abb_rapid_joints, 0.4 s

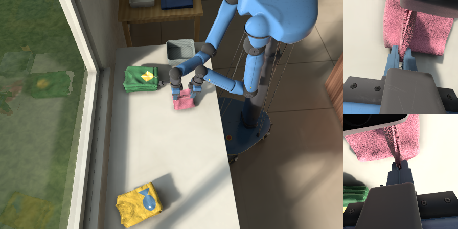R joints -40 30 75 -2 -103 -140, 498 123 93, 5 0 -100, 0 100 0, 5. L joints -19 -11 127 -5 -104 18, 386 125 91, 23 1 -97, 0 -100 -1, 11. Torso joints 678. Base. Camera 601 1336 1676, -3 -56 -83, -99 13 -5
T_ROB_R: MoveAbsJ [-40.1,30.4,75.0,-2.0,-103.2,-140.2], vmax, fine, tool0;
T_ROB_R: g_MoveTo 4.7;
T_ROB_L: MoveAbsJ [-19.3,-10.8,127.5,-4.7,-103.8,17.7], vmax, fine, tool0;
T_ROB_L: g_MoveTo 10.8;
Set_torso [677.7];
Set_base [0.0,0.0,0.0];

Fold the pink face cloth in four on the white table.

T_ROB_R: MoveAbsJ [-40.4,30.9,74.0,-2.2,-102.8,-140.0], vmax, fine, tool0;
T_ROB_R: g_MoveTo 0.0;
T_ROB_L: MoveAbsJ [-18.5,-11.1,127.6,-4.3,-103.6,17.1], vmax, fine, tool0;
T_ROB_L: g_MoveTo 5.3;
Set_base [1.0,-62.9,0.1];
